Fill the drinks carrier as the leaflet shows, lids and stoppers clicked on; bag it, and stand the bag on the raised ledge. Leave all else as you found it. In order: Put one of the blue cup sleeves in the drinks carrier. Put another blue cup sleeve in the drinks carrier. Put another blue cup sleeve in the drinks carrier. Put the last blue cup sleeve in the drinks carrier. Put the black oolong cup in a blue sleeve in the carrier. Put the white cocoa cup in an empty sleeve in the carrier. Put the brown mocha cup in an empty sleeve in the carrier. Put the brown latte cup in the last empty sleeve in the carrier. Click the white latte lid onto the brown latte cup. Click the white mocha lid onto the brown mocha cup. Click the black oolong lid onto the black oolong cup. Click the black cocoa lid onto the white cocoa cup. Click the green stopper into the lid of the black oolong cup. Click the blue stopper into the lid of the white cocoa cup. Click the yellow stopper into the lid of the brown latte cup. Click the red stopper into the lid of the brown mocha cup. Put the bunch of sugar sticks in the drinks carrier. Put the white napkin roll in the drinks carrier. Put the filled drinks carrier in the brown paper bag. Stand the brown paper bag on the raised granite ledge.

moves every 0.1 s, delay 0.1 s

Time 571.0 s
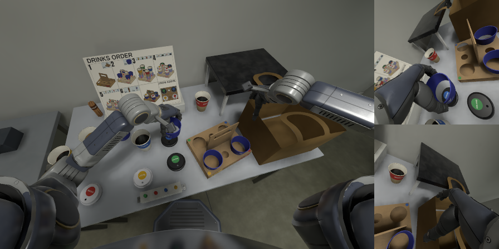C556 R571614351501600501521499598096t515488623i523606624m506606626r490540566l479539559e623554271 L487627336499600499442499419080t515501624i524407626m506406626r490458556l478458551e410610282 E500556

L548520499501508499500e526500519
L543529499501507499500e524503512
L539535500501507499500t502487501r499499499
L528537500500506499500
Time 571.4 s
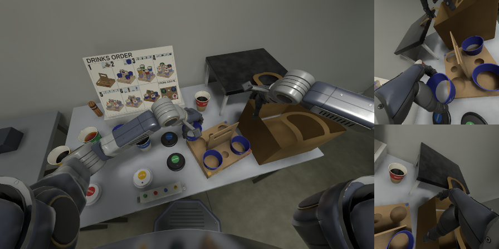C556 R571614351500600501521499598096t515488623i523606624m506606626r490540566l479539559e623554271 L508635336499600499432499426080t515502624i524407626m506406626r490458556l478458551e421610292 E500556

L514536499
L503527499501501499500
L499513499
hold
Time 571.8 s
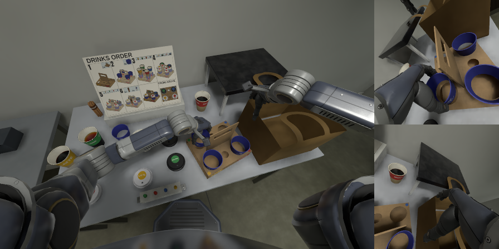C556 R571613351500600501521499598096t515488623i523606624m506606626r490540566l479539559e623554270 L517650336500600499428499430080t516502624i524407626m506407626r489457556l478458551e426613290 E500556

hold
Lt499486501
L499499499
hold
L498499499
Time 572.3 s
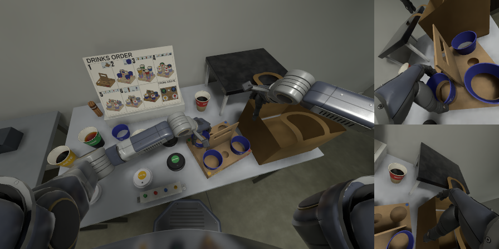C556 R571613351500600500521499598096t515488623i523606624m506606626r490540566l479539559e623554270 L517651336500600500428500430080t516502624i524407626m506407626r489457556l478458551e426614289 E500556

L497499499
hold
hold
hold
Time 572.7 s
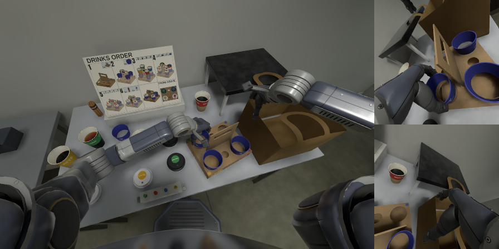C556 R571613351500600501521499598096t515488623i523606624m506606626r490540566l479539559e623554271 L516651336500600500428500430080t515502624i524407626m506407626r489457556l478458551e425614289 E500556

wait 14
L499504498501500500500
L500509498502500500500
L500512498502500500500
L499511497502500499500
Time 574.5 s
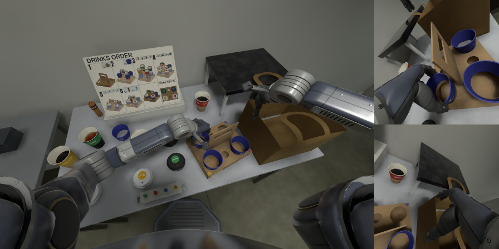C556 R571613351500600501521499598096t515488623i523606624m506606626r490540566l479539559e623554271 L516654336500600501428501430080t515502624i524407626m506407626r489457556l478458551e426615288 E500556

L499506498
hold
hold
hold
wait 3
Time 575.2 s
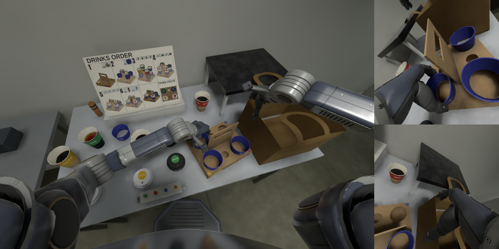C556 R571613351500600501521499598096t515488623i523606624m506606626r490540566l479539559e623554271 L516656336501600503428503430080t515502624i524407626m506407626r489457556l478458551e425616285 E500556

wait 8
R499485499 Lt501490501i499506500m500505499
R499470498 Lt500497500i500502500m500501500
R499464498e499479498 Lt500501500i500499500m500499500
R498467498499499500500 Lt500502500i500498500m500498500e499497503
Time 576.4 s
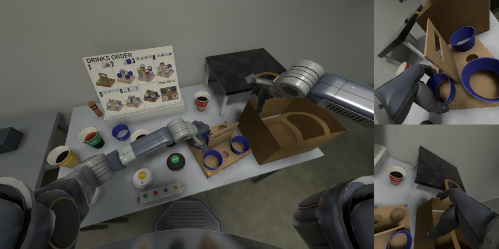C556 R571605351500600501521499598096t515488623i523606624m506606626r490540566l479539559e623551270 L516656336501600503428503430082t515503624i524406625m506406625r489457556l478458551e425616285 E500556

R498480499 Lt500503500i500497500m500497500
R499493499 Lt500503500i500495500m500495500r500500501
L499500499t500508499i500491499m500490500r500501502l500500503
L499497499t500506499r500502506l500501504
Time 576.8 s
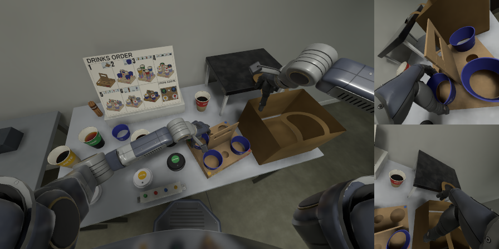C556 R570598350500600500521500598096t515488623i523606624m506606626r490540566l479539559e622545270 L516656336501600503428503430091t515507624i524401625m506401626r490457556l478458551e425616286 E500556

L499486499i499495499r500501504l501503504
L498474499r500501506l501502505
L489468500500501500500r500501505l500500503
L478467503500503500500l500500503
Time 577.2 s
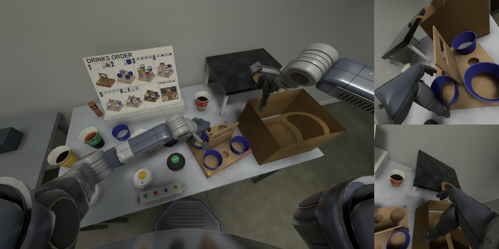C556 R570598350500600500521500598096t515488623i523606624m506606626r490540566l479539559e622545269 L516649336501600503428503431096t515512623i523394624m506394625r490459563l478461557e425615288 E500556

L464478505500506501500e473489498
R498499499 L452491507499507501500r500500501l501500501e466492487
L446498508499507500500l501500501e466494479
L446499508499507500500e469493478
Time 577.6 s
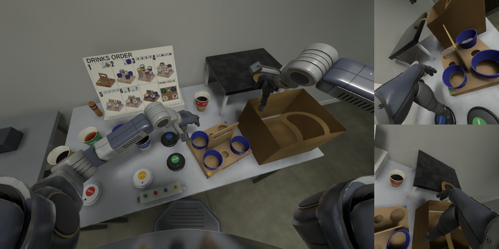C556 R570598350500600500521500598096t515488623i523606624m506606626r490540566l479539559e622545269 L498641339501600503422502437096t515512623i523394624m506394625r490460566l478461559e414611285 E500556

L447499508499507500500e472491480
L447500508499507501500e475490482
L447500509500507501500e478490484
L447499509500507500500e481490486
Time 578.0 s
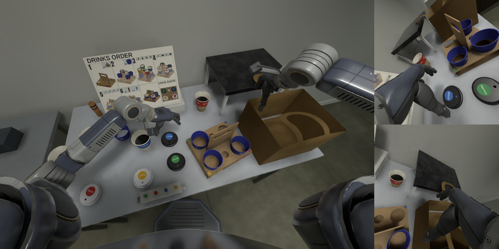C556 R570598350500600500521500598096t515488623i523606624m506606626r490540566l479539559e623545270 L475641343500600502416501446096t515512623i523394624m506394625r490460566l479461560e401607276 E500556

L447499508499507500500
L447500508499507501500
L447500508500507501500
L447499509500507501500
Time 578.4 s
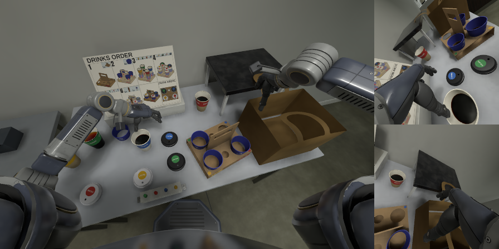C556 R570598351500600500521500598096t515488623i523606624m506606626r490540566l479539559e623545269 L451640347500600501411501455096t515512623i523394624m506394625r490460566l479461560e394603270 E500556

L447501508499507501500e490486502
L448503508499507500500e491485505
L449509508500507500500e495488508
L451517508500507501500e499491512
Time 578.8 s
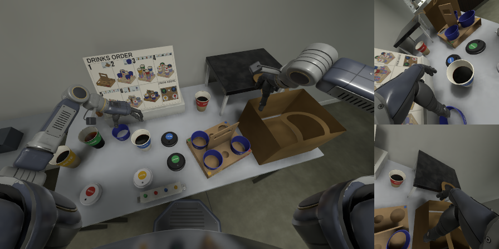C556 R571598351500600500521500598096t515488623i523606624m506606626r490540566l479539559e623545270 L428642351501600500406501465096t515512623i523394624m506394625r490460566l479461560e390598270 E500556

L455525507500507501500e502493516
L461527506500507501500
L477518503
L493506500500502501500
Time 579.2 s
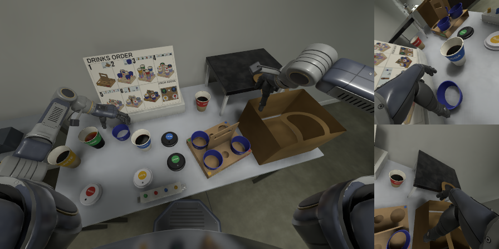C556 R571598350500600500521500598096t515488623i523606624m506606626r490540566l479539559e623545269 L410652355500600500403500474096t515512623i523394624m506394625r490460566l479461560e391595275 E500556

hold
hold
hold
hold
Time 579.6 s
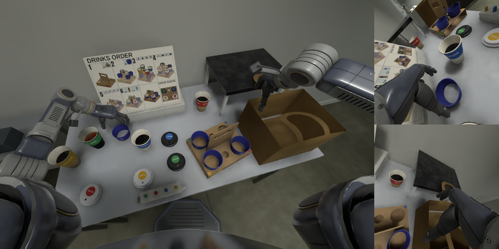C556 R570598350500600500521500598096t515488623i523606624m506606626r490540566l479539559e623545269 L409653355500600500403500476096t515512623i523394624m506394625r490460566l479461560e391595277 E500556

hold
L501500499
hold
hold
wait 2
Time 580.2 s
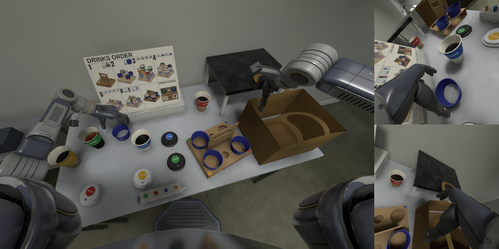C556 R570598350500600500521500598096t515488623i523606624m506606626r490540566l479539559e623545269 L409653355500600500403500475096t515512623i523394624m506394625r490460566l479461560e391595277 E500556

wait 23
L500501499
L501511499
L501521498
L501524497
L500522498
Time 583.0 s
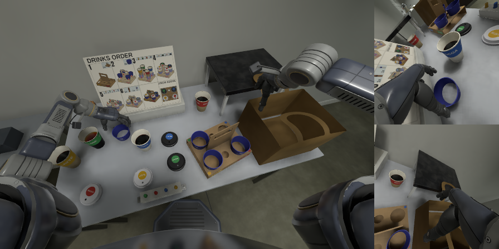C556 R570598350500600500521500598096t515488623i523606624m506606626r490540566l479539559e623545269 L409658355500600500403500476096t515512623i523394624m506394625r490460566l479461560e392597277 E500556

L501520499
L500517499
L500509499
hold
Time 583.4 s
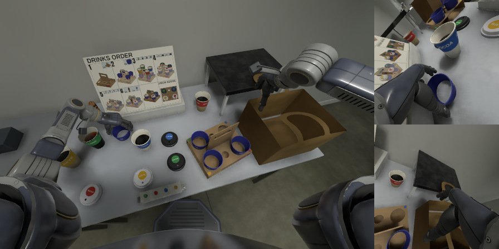C556 R570598350500600500521500598096t515488623i523606624m506606626r490540566l479539559e623545269 L409667354500600500403500475096t515512623i523394624m506394625r490460566l479461560e395600278 E500556

hold
hold
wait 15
Lt500491502i500508502m500504500
Lt500490502i500509502
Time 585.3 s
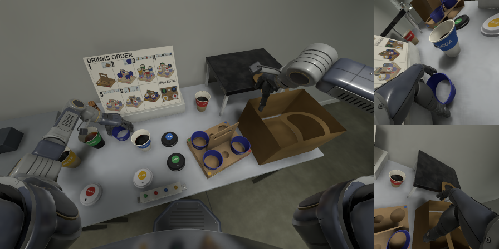C556 R570598350500600500521500598096t515488623i523606624m506606626r490540566l479539559e623545269 L409668354500600500403500475096t515512623i523394624m506394625r490460566l479461560e396600279 E500556

Lt500492501i500507501m500505500
Lt500496500i500504500m500505500
Lt500502500i500498500m500505500
Lm500505500
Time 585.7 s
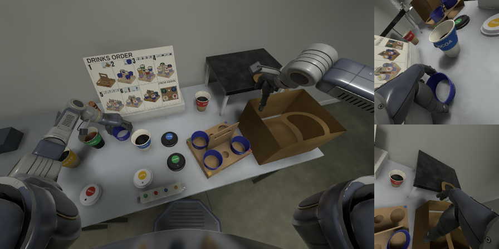C556 R570598350500600500521500598096t515488623i523606624m506606626r490540566l479539559e623545269 L409668354500600500403500475086t515503624i523403626m506401625r490460566l479461560e396600279 E500556

Lm500505500
Lm500505500
Lt500498501m501500500
Lt500491502i500503501m500501500r500500499l500500499
Lt500486502i500505501m500504500r500500497l501500497
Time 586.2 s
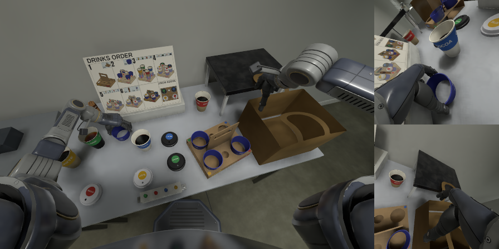C556 R570598350500600500521500598096t515488623i523606624m506606626r490540566l479539559e623545269 L409668354500600500403500475090t515507624i523400626m506405625r490460566l479461560e396600279 E500556

Lt500486502i500506501m500507500
Lt500489501m500508500r500500497l501499497
Lt500491501m500509500r500500497
L501497498l500500498
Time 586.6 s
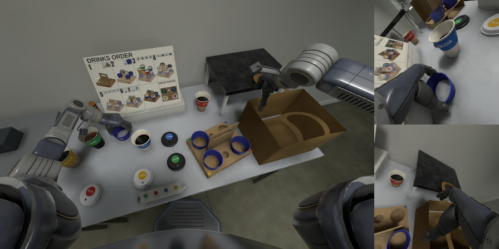C556 R570598350500600500521500598096t515488623i523606624m506606626r490540566l479539559e623545269 L409668354500600500403500475083t515502625i524402626m506404625r490460563l479460557e396600279 E500556

L501486498m500508500r500500497l500500498e494494498
L502474499e490491497
L509465501t500490501m500507500r500499497l500499498e491491497
L519462503
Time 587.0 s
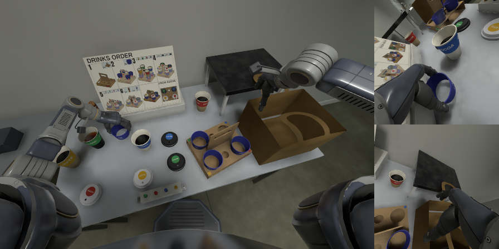C556 R570598350500600500521500598096t515488623i523606624m506606626r490540566l479539559e623545269 L410662354500600500403500476083t516502625i523403626m506405626r490460560l479460554e393598277 E500556

L529462506r500499498l500499498
L537464507
L543469508e502493512
L547476509r500499499l500499499e505493516
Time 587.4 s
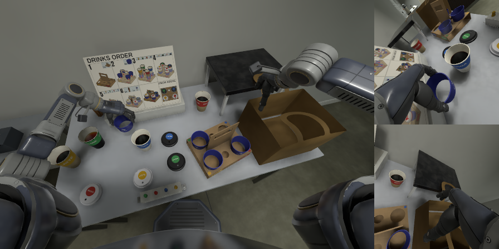C556 R571598350500600500521500598096t515488623i523606624m506606626r490540566l479539559e623545269 L422646357499600500403499475083t516502625i523403626m506405626r490459557l478459552e392595278 E500556

L550486510e510496520
L552494511e514499521
L553497510r500498499e517500522
L553498510e519500523
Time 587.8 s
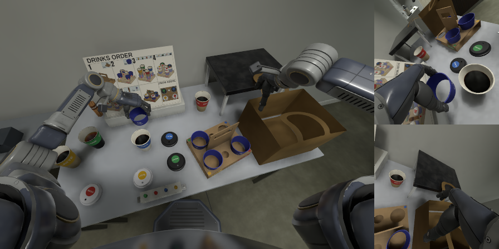C556 R570598350500600500521500598096t515488623i523606624m506606626r490540566l479539559e623545269 L444639362499600500403499476083t516502625i523403626m506405626r490458556l478458551e395593286 E500556

L553499508e521500523
L553500507e522499522
L553499505e524498521
L553499502e525498520
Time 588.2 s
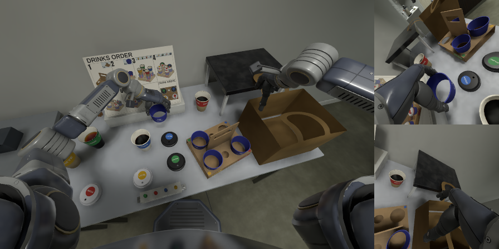C556 R570598350500600500521500598096t515488623i523606624m506606626r490540566l479539559e623545269 L468639366499600500403499476083t516502625i523403626m506405626r490457556l478458551e404592296 E500556

L553499499e525498519
L553500496e526498518
L553500494e527497516
L553499492e529497515
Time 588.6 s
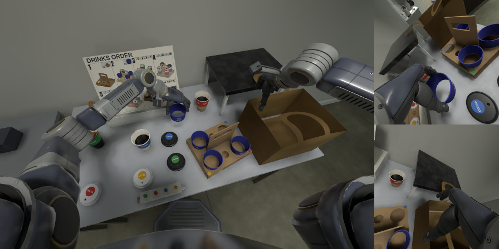C556 R570598350500600500521500598096t515488623i523606624m506606626r490540566l479539559e622545269 L492639366499600500403499475083t516502625i523403626m506405626r490457556l478458551e415591304 E500556

L553499490e530497514
L552499488e532496513
L552499488e534495511
L552499488e537495510
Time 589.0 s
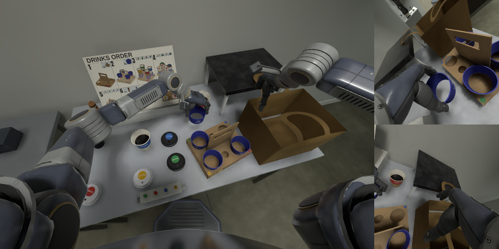C556 R570598350500600500521500598096t515488623i523606624m506606626r490540566l479539559e622545269 L516639362499600500403499475083t516502625i523403626m506405626r490457556l478458551e429589311 E500556

L552499488e539494509
L551500488e540494506
L548507489e541497501
L542515490e539501497
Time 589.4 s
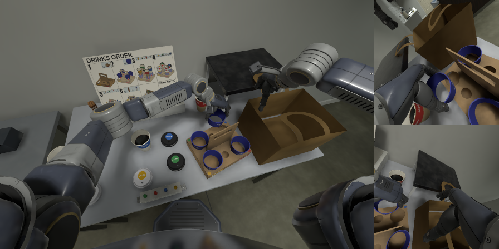C556 R570598350500600500521500598096t515488623i523606624m506606626r490540566l479539559e622545269 L539639357499600500403499476083t516502625i523403626m506405626r490457556l478458551e446586314 E500556

L525524493e527506494
L508528497
L499519499
hold
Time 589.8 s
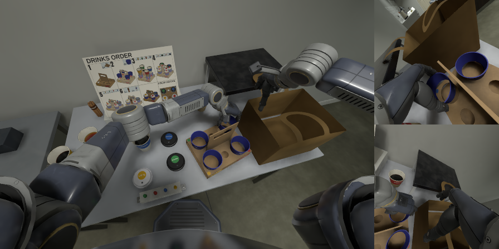C556 R570598350500600500521500598096t515488623i523606624m506606626r490540566l479539559e622545269 L551649354499600500403499476083t516502625i523403626m506405626r490457556l478458551e458589313 E500556

hold
Lt499491501
hold
hold
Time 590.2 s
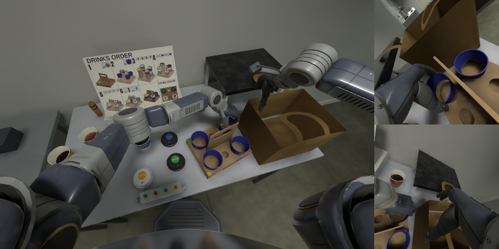C556 R570598350500600500521500598096t515488623i523606624m506606626r490540566l479539559e622545269 L551651354500600500403500475083t515502625i523403626m506405626r490457556l478458551e459590312 E500556

hold
hold
hold
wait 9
L498504498t501491501m499507500
